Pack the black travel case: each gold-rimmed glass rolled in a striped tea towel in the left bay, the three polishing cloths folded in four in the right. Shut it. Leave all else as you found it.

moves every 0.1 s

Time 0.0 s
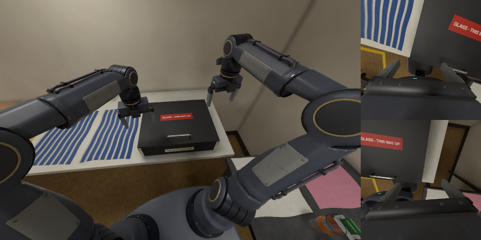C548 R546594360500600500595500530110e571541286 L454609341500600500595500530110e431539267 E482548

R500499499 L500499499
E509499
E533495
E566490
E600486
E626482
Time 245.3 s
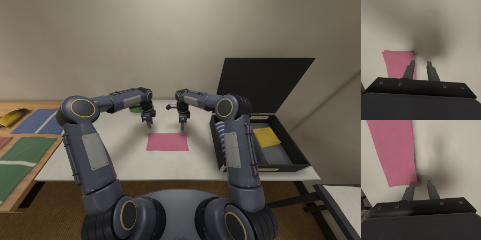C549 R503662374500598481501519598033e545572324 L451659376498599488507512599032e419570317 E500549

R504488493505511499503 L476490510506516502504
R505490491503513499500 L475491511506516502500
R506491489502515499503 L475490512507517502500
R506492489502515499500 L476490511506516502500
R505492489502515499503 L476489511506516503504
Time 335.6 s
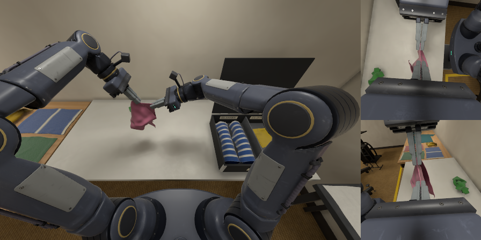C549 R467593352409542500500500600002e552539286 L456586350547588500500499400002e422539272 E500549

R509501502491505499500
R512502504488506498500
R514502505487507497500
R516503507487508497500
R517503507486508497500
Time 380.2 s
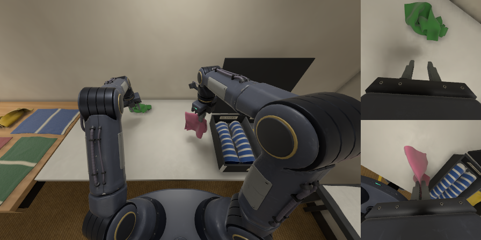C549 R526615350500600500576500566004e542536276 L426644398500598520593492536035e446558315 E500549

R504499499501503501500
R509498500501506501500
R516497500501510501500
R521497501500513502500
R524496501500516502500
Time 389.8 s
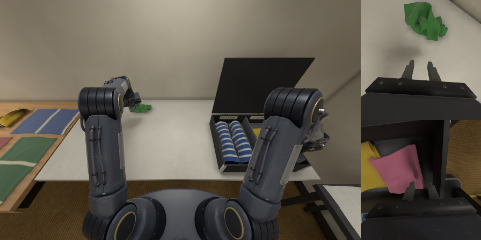C549 R629658318500600501500501400032e567552305 L426644398500598520593493536035e446558314 E500549

R496468502499500502500
R493463505499500503500e488491491
R490459508500500505500e488491490
R485459509500500506500
R479463509500500507500
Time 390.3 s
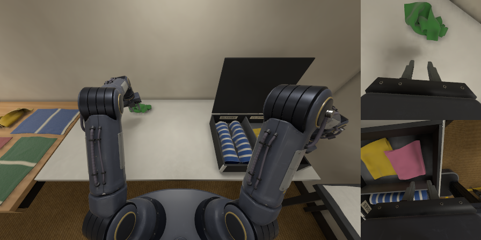C549 R624638321493600500500500400032e561547298 L426643398500598520593493536035e446558314 E500549

R467472510500500509500
R456479511500500511497
R450483511500500512500e485492490
R448484510500500513496e484493490
R448485510500500513500
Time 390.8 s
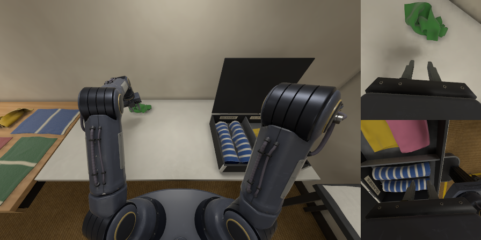C549 R602627327475597500500500400028e553542291 L426644398500598520593493536035e446558315 E500549

R448484511500500512500
R447484511500500512500
R449484510500500512500
R449484510500500513500e490497492
R449484511500500513497e489498494
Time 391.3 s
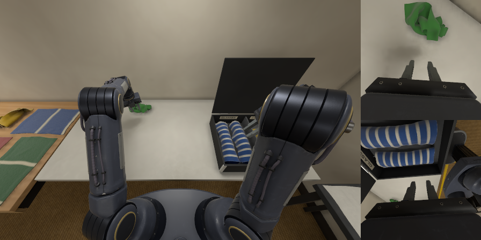C549 R575619334454589500499500400028e547539285 L426644398500598520593493536035e446558315 E500549

R450486510500500512500e491498494
R449488509500499513500e493498494
R451493507500500514500e495499498
R452499506500500515500e496501501
R451502506501500515500e496502503
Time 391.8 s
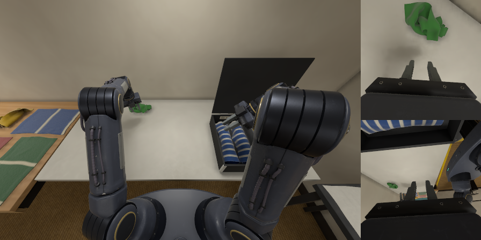C549 R548614339434575499500499400025e543538282 L426644398500598520593492536035e446558315 E500549

R453503505501500515500e496502505
R453502505500500515500e495503507
R454502505500501515500e495504509
R463502504500501512500e495504509
R474501502501500508500e496503508
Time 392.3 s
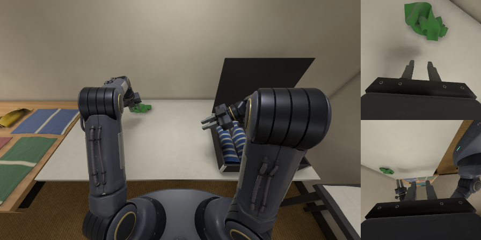C549 R526616342418558500500499400025e540539285 L426644398500598520593492536035e446558315 E500549

R487500501501500505500e498502505
hold
hold
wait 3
R501500499
hold
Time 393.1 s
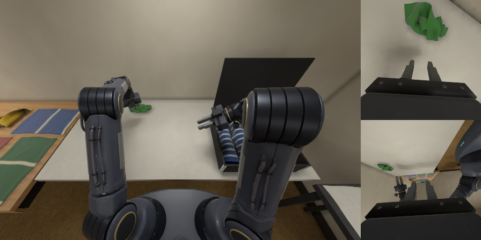C549 R521616342415553500500500400025e540540286 L426644398500598520593492536035e446558315 E500549

hold
hold
L500504506500499501500
L501509513500498501497
L502516522500497502500
L502519529500497503500
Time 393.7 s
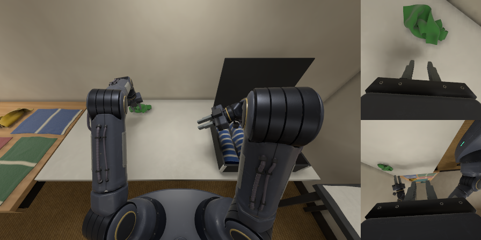C549 R521616342415553500500500400025e540540286 L427648403498598520592494539032e447564320 E500549

L502521532500496503500
L502520531500496503500
L502521529500497503500
L502521526500497503500
L501519517500498502497
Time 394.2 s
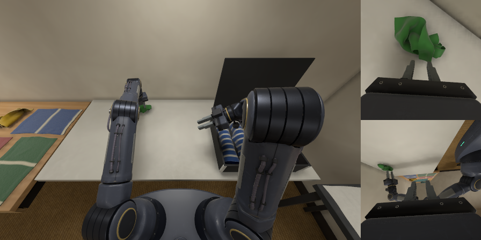C549 R521616342415553500500500400025e540540286 L428658418492598518590499544032e448586333 E500549

L500518508
L499516503501500500497
L499516502501500500497
L499513501500500500497
L500511500
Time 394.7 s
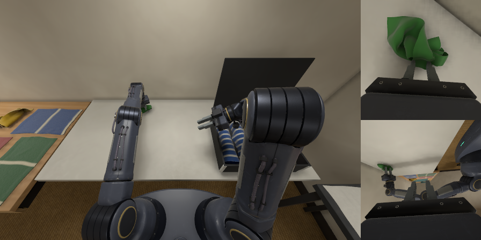C549 R521616342415553500500500400025e540540286 L428668422490598518589501545029e447596336 E500549

L501510499
L500509499
L500508499
L500506499
hold
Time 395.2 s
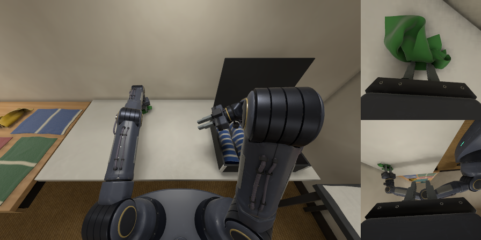C549 R521616342415553500500500400025e540540286 L428673423490598518589500545029e446598336 E500549

hold
hold
L500502498500500500492
hold
hold
hold
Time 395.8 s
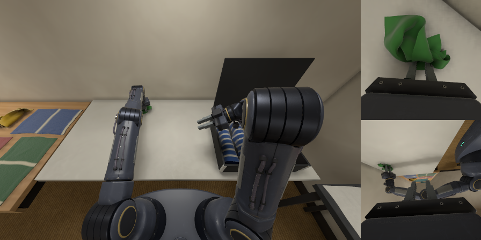C549 R521616342415553500500500400025e540540286 L428673423490598519589500545022e446598336 E500549

L500502497499500500495
hold
hold
hold
L499501498500500500493
hold
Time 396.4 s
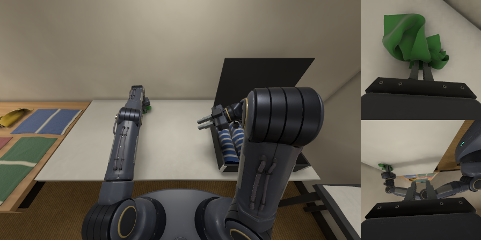C549 R521616342415553500500500400025e540540286 L428673423491598519589500545011e446598336 E500549

hold
hold
L500502498500500500497
hold
L500501498499500500505
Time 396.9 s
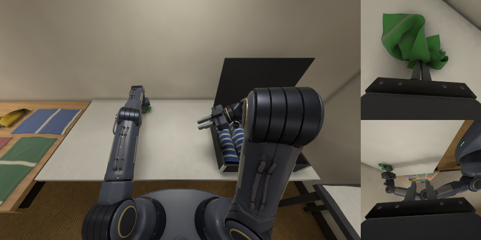C549 R521616342415553500500500400025e540540286 L428673423491598519589500545003e446597336 E500549

hold
L499501498500499500495
hold
L500501498
hold
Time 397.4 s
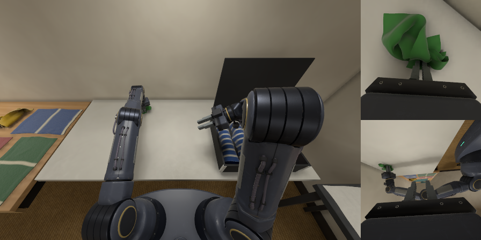C549 R521616342415553500500500400025e540540286 L428673423491598519589499546000e446597336 E500549

hold
hold
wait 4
L501501496
L502501493
L504501490
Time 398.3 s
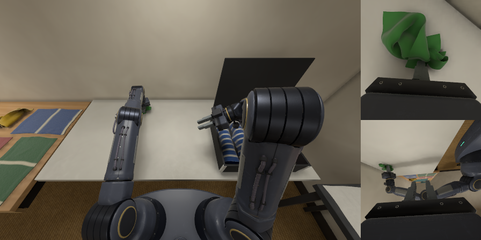C549 R521616342415553500500500400025e540540286 L428673422491598519589499546000e447596336 E500549

L505501489499500500510
L504501489499500500507
L503501490500500500510
L501501490
L500501491500500499507
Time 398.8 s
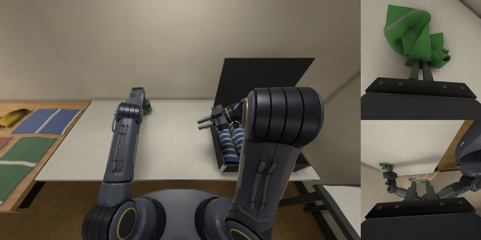C549 R521616342415553500500500400025e540540286 L430673417491598519589500546010e450589334 E500549

L499501492500500498500
L499501492500500498519
L499501492501500499500
L499500492501500499507e502494498
L499500492
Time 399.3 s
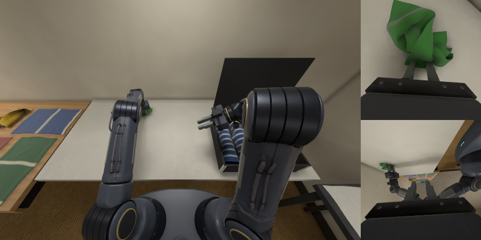C549 R521616342415553500500500400025e540540286 L429673415493598520589497545029e449584332 E500549

L499501493500500499503
L499501494500500498500
L499501495
L499501496
L500501497
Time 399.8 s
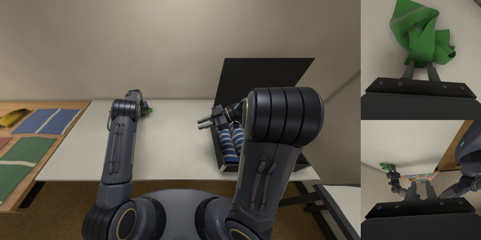C549 R521616342415553500500500400025e540540286 L429673412495598521589495545033e449582331 E500549

hold
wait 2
L500499498
L500496498
L500491499
L500488499501501500500
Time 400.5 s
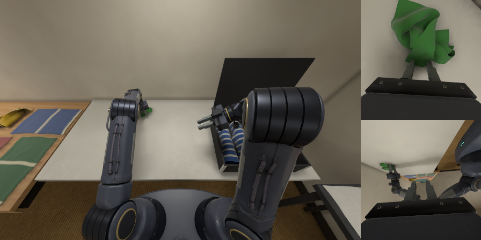C549 R521616342415553500500500400025e540540286 L428671412495598520589495545033e449581330 E500549

L498489498500504500500
L495492497498507499500
L491495496496510499500
L490497495496513499500
L489499494496515499500
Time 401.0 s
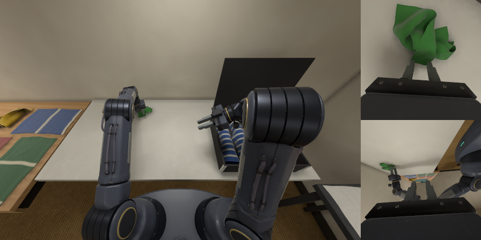C549 R521616342415553500500500400025e540540286 L426668411499599517595496532033e444580330 E500549

L489499494496515499500
L492499495496512499500
L494499496497508499500
L497499498499504500500
hold
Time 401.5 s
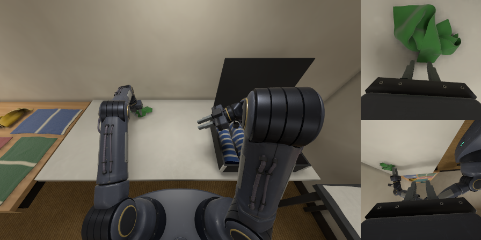C549 R521616342415553500500500400025e540540286 L421668409503599511599496514033e439583331 E500549

hold
L500499498500500500500
hold
L500501500500501500500
L501503500
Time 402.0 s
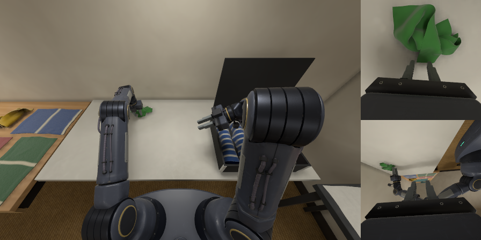C549 R521616342415553500500500400025e540540286 L421668409503599511599496513033e439583331 E500549

L501506501500502500500
L500508501500503500500
L500509501500503500500
L500508501500503500500
L500506501500503500500
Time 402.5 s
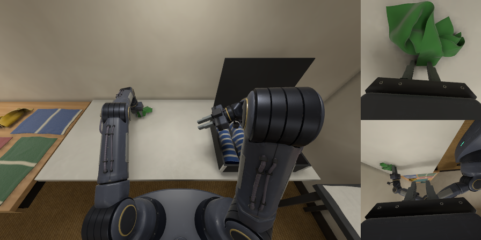C549 R521616342415553500500500400025e540540286 L421673410504599510600496508033e438587332 E500549

L500505500
hold
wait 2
L501501499500500500495
L502501500500500500489
L503501500
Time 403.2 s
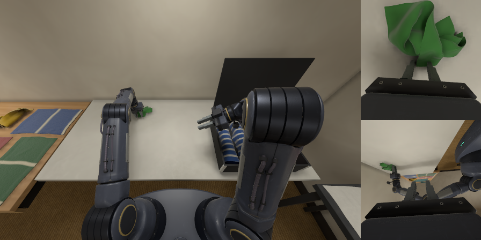C549 R521616342415553500500500400025e540540286 L421673410503599510600496507033e438588333 E500549

L504501500501500499483
L505501499
L504501498500500500493
L504501499
L503501499500500500497
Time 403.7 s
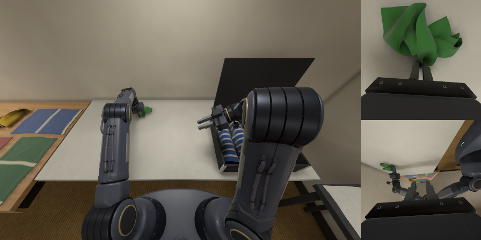C549 R521616342415553500500500400025e540540286 L423673411504599511600496507009e439588333 E500549

L503501499
L503501499
L503501499
L503501499
hold
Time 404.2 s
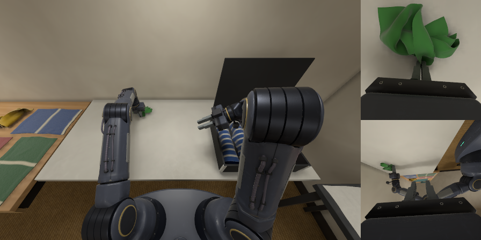C549 R521616342415553500500500400025e540540286 L424673411504599511600495507003e439588333 E500549

hold
L501501498
hold
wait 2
L500498498
L500494498
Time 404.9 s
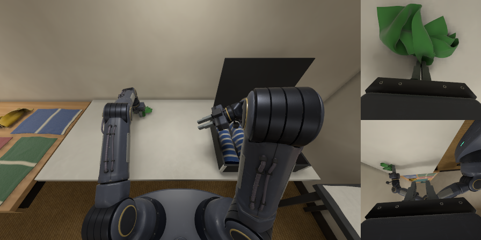C549 R521616342415553500500500400025e540540286 L425673411504599511600495507003e440587333 E500549

L500487498
L500481497500500500495
L501477497
L501475496500502500500
L503473492500505501500
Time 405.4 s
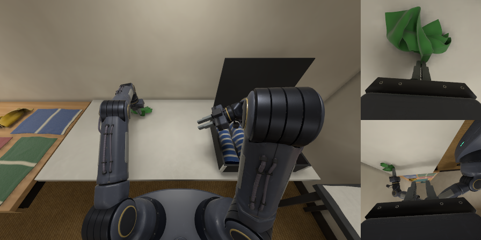C549 R521616342415553500500500400025e540540286 L425665410504599511600495507002e440582330 E500549

L504470487501508502500
L506465482501512503500
L507462478501515503500e507466479
L508461476501517503500
L509461476501517503500
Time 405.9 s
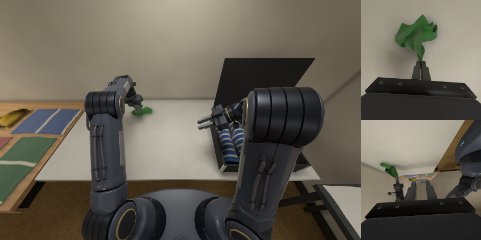C549 R521616342415553500500500400025e540540286 L427648402502599512599500486002e442564319 E500549

L509462477501516503500
L509462476501517503500
L509463475500517503500
L510465475499518503500
L510467476499518503500
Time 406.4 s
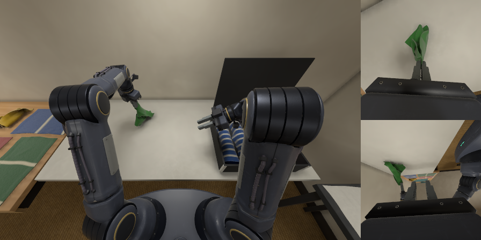C549 R521616342415553500500500400025e540540286 L432626388501599513588506453002e442549304 E500549

L511468476498517502500
L511468475498517502500
L511469475498517502500
L512469475498518502500
L512469475498518502500
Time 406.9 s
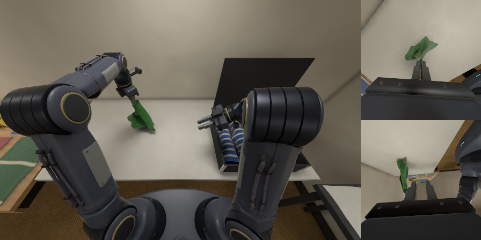C549 R521616343415553500500500400025e540540286 L437612377500599511571507430002e439542291 E500549

L511469475498517502500
L511469475498517501500
L511469476498518501500
L511470477498518501500
L511472479498517499500
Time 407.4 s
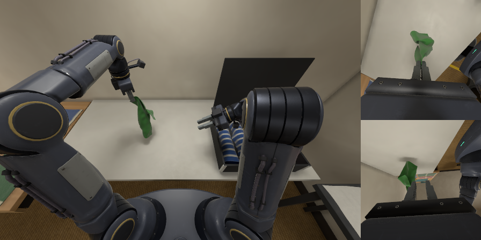C549 R521616343415553500500500400025e540540286 L444594363501600507542506410002e436538281 E500549

L511473480498517498500
L510474482498517498500
L511474482498517497500
L510475483498517497500
L509477484498516498500
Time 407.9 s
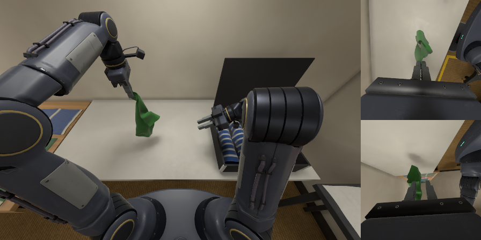C549 R521616343415553500500500400025e540540286 L449581355506600503515502401002e433537276 E500549

L507483488498511498500
L505489491499507499500
L503495495499504499500
L501498498
hold
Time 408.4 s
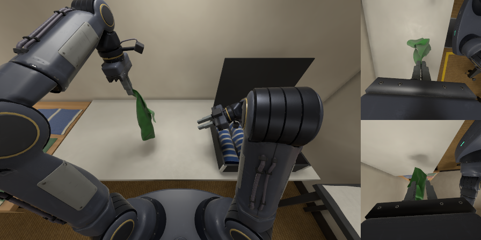C549 R521616343415553500500500400025e540540287 L451575350509600500500500400002e433537276 E500549

hold
hold
hold
hold
hold
